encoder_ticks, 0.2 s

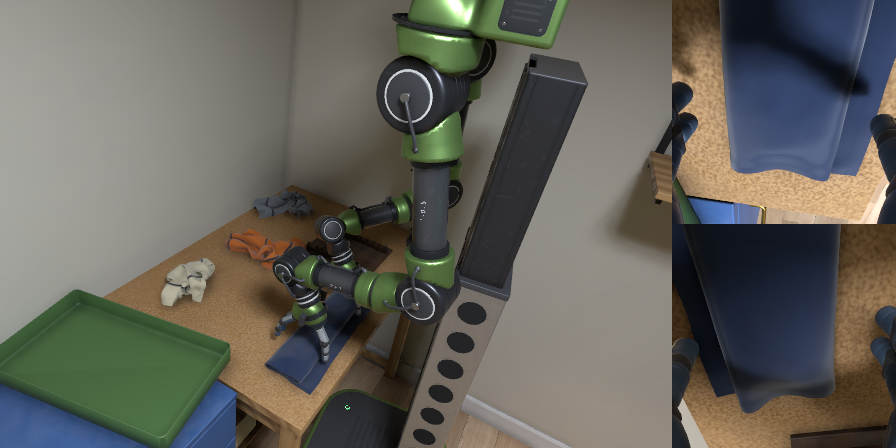R joints -42 -13 91 28 -103 51, 231 -22 54, 5 -1 -100, 99 -14 5, 125, tips 0 -72 145, 12 70 147, -12 70 147. L joints -13 -21 99 3 -112 5, 250 177 54, 9 -2 -100, -99 13 -9, 125, tips 0 72 145, 12 -70 147, -12 -70 146. Torso joints 816. Base. Camera -36 956 939, 25 -81 -52, -92 -37 13
1565,1904,3089,2370,877,2626,125,0,-72,145,12,70,147,-12,70,147,1905,1805,3170,2085,777,2105,125,0,72,145,12,-70,147,-12,-70,146,816,0,0,2048

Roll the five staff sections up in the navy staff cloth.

1581,1925,3032,2383,883,2599,125,0,-71,145,12,71,147,-12,71,147,1903,1836,3110,2087,772,2107,125,0,72,145,12,-70,147,-12,-70,146,816,0,0,2048
